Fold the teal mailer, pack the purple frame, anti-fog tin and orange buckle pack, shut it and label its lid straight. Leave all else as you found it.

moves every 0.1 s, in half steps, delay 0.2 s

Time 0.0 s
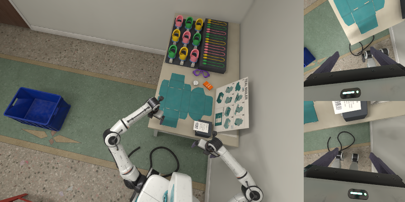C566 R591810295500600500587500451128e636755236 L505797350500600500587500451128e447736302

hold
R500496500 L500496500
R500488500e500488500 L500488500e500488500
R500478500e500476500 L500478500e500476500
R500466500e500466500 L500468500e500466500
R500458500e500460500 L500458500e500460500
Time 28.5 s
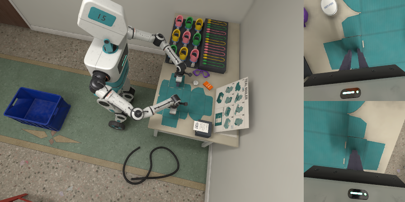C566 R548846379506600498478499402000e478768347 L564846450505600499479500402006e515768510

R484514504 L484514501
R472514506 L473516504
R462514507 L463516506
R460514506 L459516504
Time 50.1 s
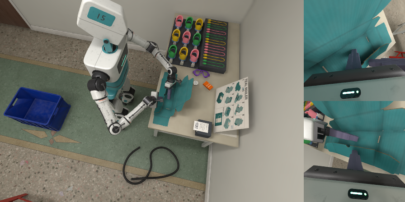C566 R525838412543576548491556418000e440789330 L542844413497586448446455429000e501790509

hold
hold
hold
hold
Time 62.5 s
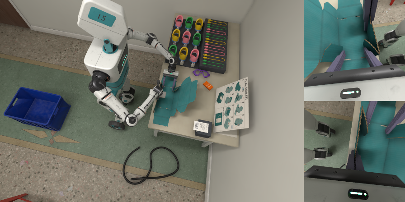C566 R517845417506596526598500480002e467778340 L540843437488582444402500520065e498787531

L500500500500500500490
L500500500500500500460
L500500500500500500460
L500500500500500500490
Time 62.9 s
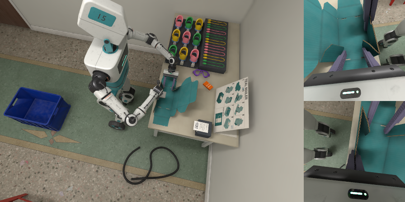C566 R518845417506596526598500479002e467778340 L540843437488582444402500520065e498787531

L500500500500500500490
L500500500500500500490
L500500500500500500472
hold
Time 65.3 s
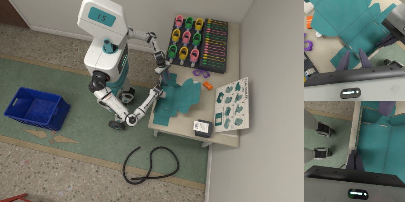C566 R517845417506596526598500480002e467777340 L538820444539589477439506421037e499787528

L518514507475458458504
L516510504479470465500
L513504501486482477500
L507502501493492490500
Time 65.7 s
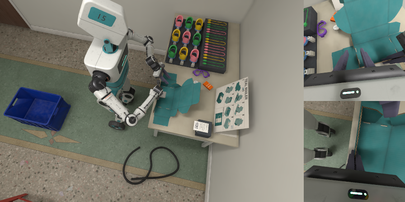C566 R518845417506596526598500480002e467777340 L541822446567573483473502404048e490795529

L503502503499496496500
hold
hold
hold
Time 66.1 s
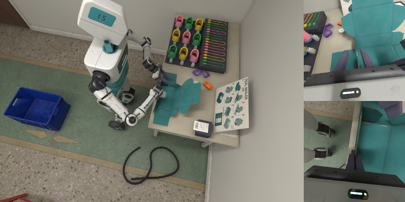C566 R518845417506596526598500480002e467777340 L542822446573567485480500402048e488797529

R500500500500500500504 L513518493497500489500
L524538487494500475496e480510508
L527548487494498469500
L525550489496500473493
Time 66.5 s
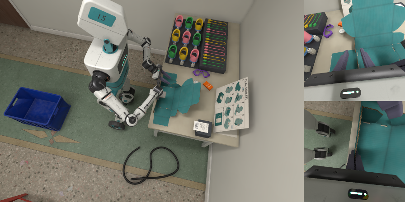C566 R517845417506596526598500480002e467777340 L544825445577562484480500402048e486798530

L518542490496500484500
L510530496499500496493
L504516496
L500506494500502500493
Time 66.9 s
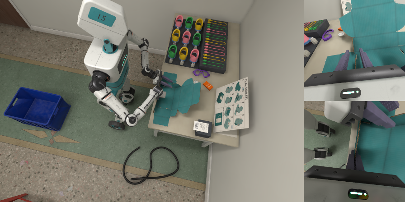C566 R517845417506596526598500480003e467777340 L549835443586548484481500402034e482801529

hold
L500500500500500500493
hold
L500500500500500500493
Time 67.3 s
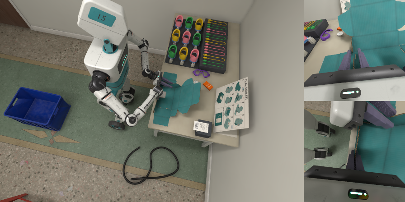C566 R517845417506596526598500480003e467777340 L549836442586548483480500402020e482801528

hold
L500500500500500500495
hold
L500500500500500500497
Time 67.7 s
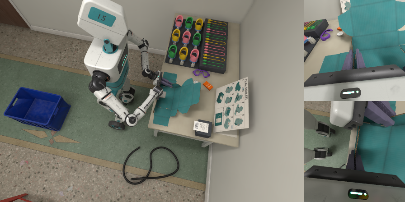C566 R517845417506596526598500480003e467777340 L549836442586548483481500402006e482801528

hold
L499500499500500503500
L497502497501500507500
L496506499503498514497
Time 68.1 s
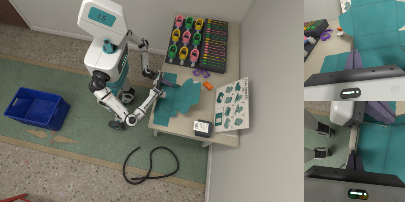C566 R517845416506597526598500480003e467777340 L549836443586548483480500402003e482801529

L493508499504498524500
L490512499507498530500e523490489
L489512500507498533504e525488486
L489514500507498533500e524490484
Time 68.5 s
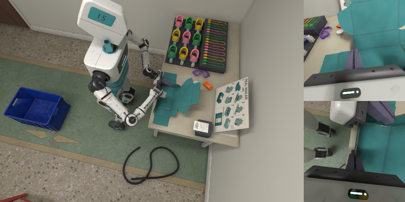C566 R517844416506597526598500480003e467777340 L549837443580557484480500402003e485799528

L489514500507498533500
L489512500506498534500
L489510500507498533500
L490508499506498531500
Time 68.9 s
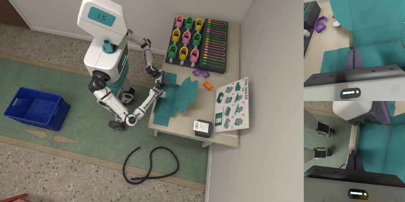C566 R517844416506597525598499480003e467777340 L547839443566574487480500402003e490797525

L492510500506500531500
R500502503501500501527 L492508500506500528500
L490508499506498528500
R500502503500500500500 L490510499504498530500
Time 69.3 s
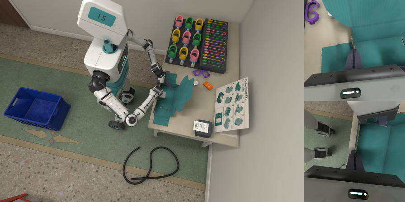C566 R517845416506596526598500480003e467777340 L545841443548587490480500402003e494795521

L492508500506500525500
R501496499500500500517 L494506500504500518500
R500470489
R497440477500498500503 L499504501
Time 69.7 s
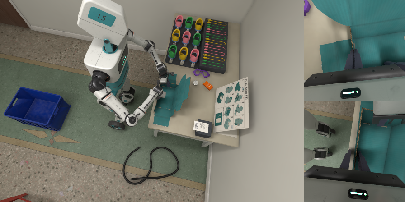C566 R517845417505596526598500480032e467777340 L543842443532595494481500402003e497794516

R496414462 L499504501500500503500
R492406449503500500532
R486430432511508497500
R480462415520518494540
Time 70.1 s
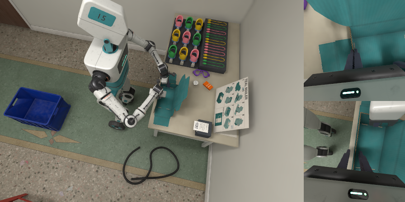C566 R517830411506596526598499480045e465770333 L543843443529595494481500402003e497794516

R476484405524522493532
R480496401525524492531
R493512397525524492500
R506524395523522492509
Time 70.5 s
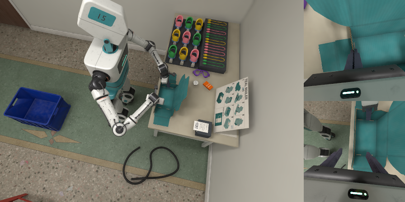C566 R512822392515591539594498467109e441766316 L543843443529596494481500402002e497794516

R510526414518518493500
R510520442513512496500
R506512469507506499500
R503506486
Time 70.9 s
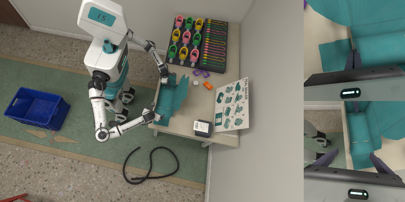C566 R513827372527583550588500453127e425762311 L543843443529596494481500402002e497794516

R500504497500502500500
hold
R500500500
hold
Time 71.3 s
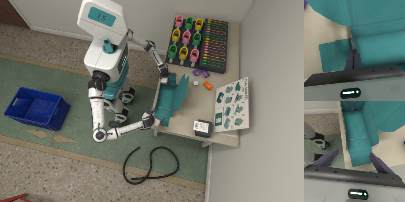C566 R514828369528581551587500451127e424762311 L543843443529596494481500402002e497794516

R501504501 L500500500500500500490
R506524506500502500500
R510546510
R517560514500504500500e520524511
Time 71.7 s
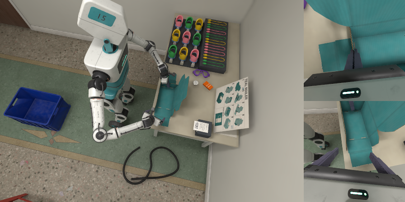C566 R514830369528582550587500451127e425763311 L543843443529596494481500402002e497794516

R524562513500506500500
R541542504
R555518499
R562504500
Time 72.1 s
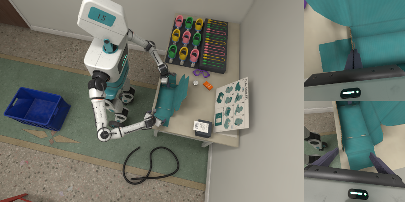C566 R520842372530581550586501448127e431770315 L543843443529596494481500402002e497794516

R559502503
R551502511499498499500
R542500523499494499500
R530500527499486499500
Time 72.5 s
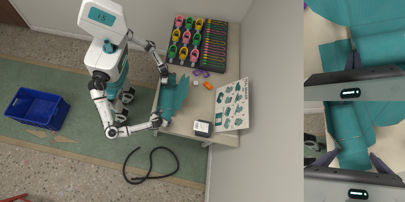C566 R532842372529581550586500449127e441774320 L543843444529596495482500402002e497794515

R517500525500478500478
R500500520500476500500
R484500516500480500460
R476498510500482500460
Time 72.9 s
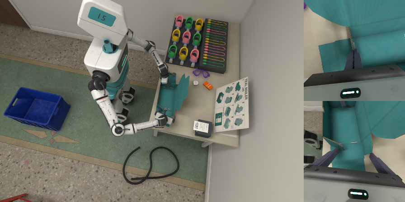C566 R536843378521582554593500463127e449775325 L543843443529596495481500402002e497794515

R475498511500482500460
R475500511500482500472
R475500511500482500500
R483502508
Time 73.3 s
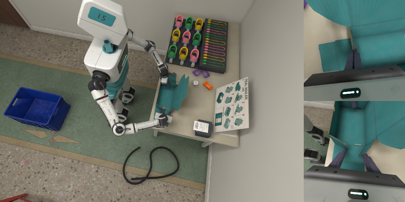C566 R531842380514582556597500476060e449775325 L543843443529596494480500402002e497794516

hold
hold
R500500500500500500488
hold
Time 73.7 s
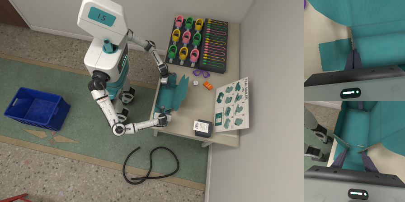C566 R529842381511582557598500480060e449775324 L543843443529596494480500402002e497794516

R501500504500500500495
R504500518
R507500535
R510500544e520502511
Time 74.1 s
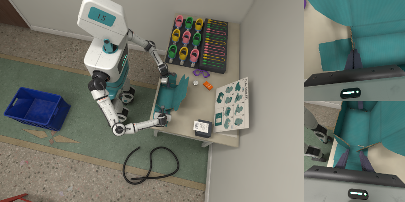C566 R529842382511582556598500480043e450776325 L543843444529596494481500402002e497794516

R510500547
R508498545
R507500544500500500519
R507500533
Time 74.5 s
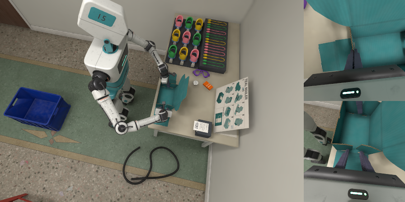C566 R531842392511582556598500480043e454777328 L543843444529596494481500402002e497794516

R504502521501500499537
R503502511
R501504507500500500524
R501504507 L501502501
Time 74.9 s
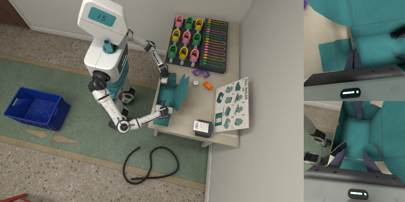C566 R532843397512582556598500480080e456778330 L543843443529596494481500402002e497794516

R500504506
R500504506
hold
hold
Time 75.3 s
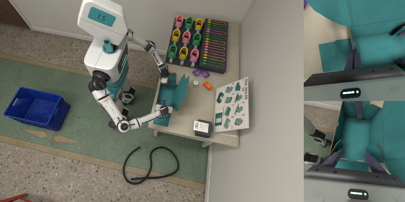C566 R532843398512582556598500480094e456778330 L543843443529596494481500402002e497794516

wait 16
R500500500500500500493 L500502500500500500504
hold
hold
R500500500500500500504
R500500500501500501493
hold
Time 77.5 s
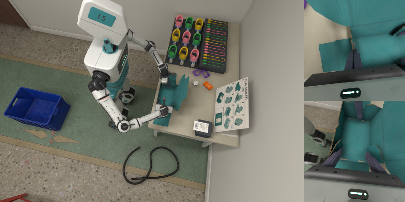C566 R532843398512582556598500480087e456778330 L543843443529596494481500402002e497794516

hold
R500500500500498500504
R500500500500498500493
R501500501500500500500
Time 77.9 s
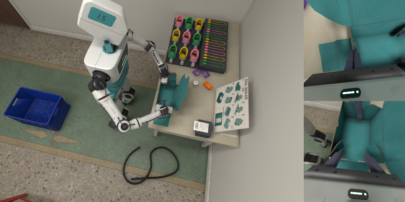C566 R532843398511582557598500480079e456778331 L543843443529596494481500402002e497794516

hold
hold
R500500500
R500500500500500500493
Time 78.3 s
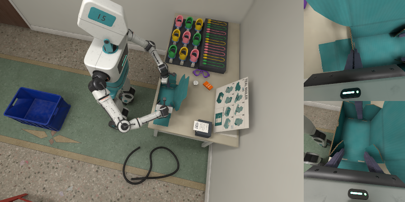C566 R532843398511582557598500481074e456778331 L543843443529596494481500402002e497794516

hold
R500500500500500500493
hold
R500502500500500500493
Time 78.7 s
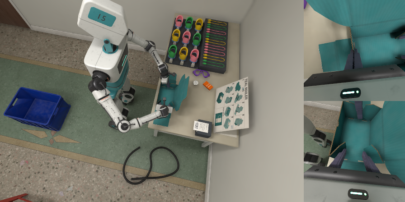C566 R532843398511582557598500481058e456778331 L543843443529596494481500402002e497794516

hold
R500500500500500500493
hold
R500500500500500500493
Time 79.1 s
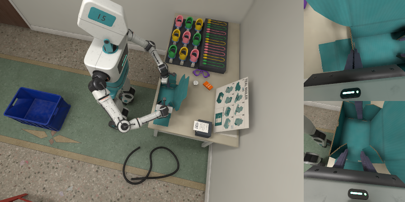C566 R532843398511582557598500481044e456778331 L543843443529596494481500402002e497794516

hold
R500500500500500500493
hold
R501500501500500500493
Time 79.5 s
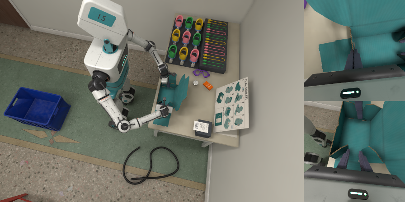C566 R532843398511582557598500481030e456778331 L543843443529596494481500402002e497794516

hold
R500500500500500500493
hold
hold
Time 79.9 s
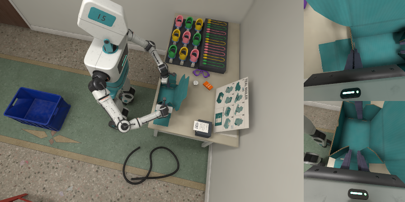C566 R532843399511582557598500481015e456778331 L543843443529596494481500402002e497794516

hold
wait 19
R499492501499502501500
R497478503496506501500
R499446499489518503500
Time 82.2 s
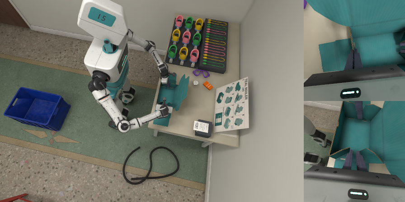C566 R532843399511582556598500480015e456778330 L543843443529596494481500402002e497794516

R497412492479534507500
R494412483476550513497
R490444473482564516500
R487476465490570518494e497474486 L499502501501500504500
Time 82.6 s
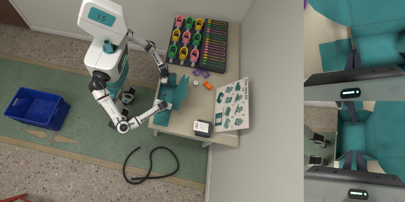C566 R531827397519589541590501457015e457770326 L543843443529596494481500402002e497794516

R486492460494572520500e496484490 L496504501503500511500
R486500460494572520496 L493508501503500520500
R486502460496572518500 L490514504504500527500
R485502459496572518500 L490516504507500530500
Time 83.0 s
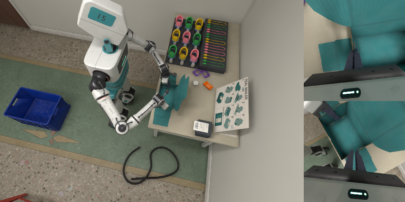C566 R528824389524594523555507417006e456766324 L543843443522597495481500402003e498793514

R485502459494572517500 L492516503506500531500
R486504460494570514497 L492520503506500525500
R486510463493566510500 L493524501504500516500
R485526462489550489500 L496528501
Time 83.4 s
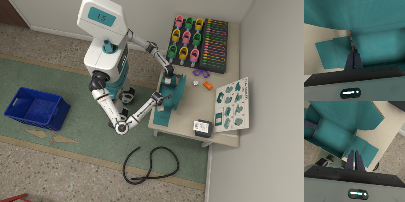C566 R525824379521598507503507400000e456767324 L541844444504600499481500402003e501791508

R483546458480524458500e435514469 L497530500
R479552462479506442500e412512460 L499524501
R473544476486500443500
R473536484492500446500
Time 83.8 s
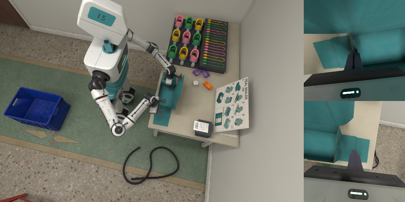C566 R520832371544589490480498402000e444769319 L541846444501600500481500402003e502791507

R469526489500502449500
R462518493509502452500
R456514496514500455500
R456510498520500463500
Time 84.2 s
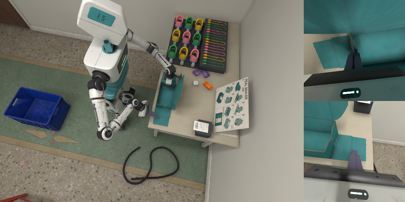C566 R512839369574566488479506402000e424773315 L541846444501600500481500402003e502791507

R460506500523502475500
R476504501517502486500
R492502500508500494500
hold
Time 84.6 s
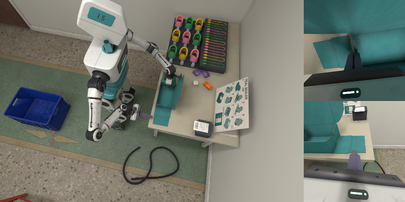C566 R503840369586551496481524405000e412771314 L541846444501600500481500402003e502791507

R503500497
hold
hold
hold
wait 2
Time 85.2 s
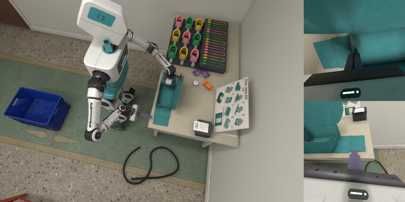C566 R503840368586551497482525405000e411771314 L541846444501600500481500402003e502791507

R506502500
hold
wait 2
L499510501499500501505
L499500501499500501527
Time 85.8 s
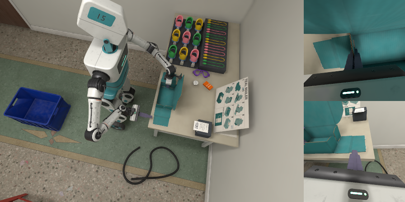C566 R504840368586551497482525405000e411771314 L541846444501600500481500402003e502791507

L499498501
hold
hold
L501498499500500497500
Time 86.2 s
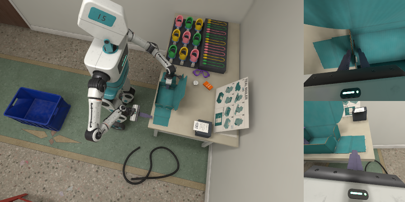C566 R504840368586551497481525405000e411771314 L540846444500600499481499402030e501791508

L504490499497500483500e496500521
L506480500494500466505
L507472501490500448500
L508466500487500436509
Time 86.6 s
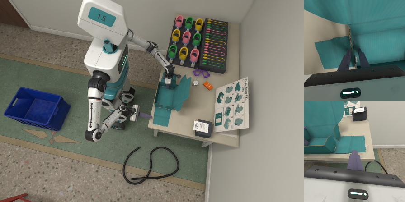C566 R504840368586551497481525405000e411771314 L541843444513599497481500402030e500792512

L510462499487500434500
L511462497487500436500
L508468497490500448500
L504478499492500463500
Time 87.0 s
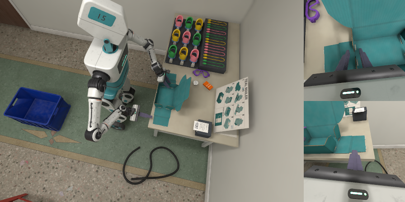C566 R504841368586551497482525405000e411771314 L543835444558581489481500402039e492796524

L504488499496502479500
L503496500
L501500501500500497500
hold
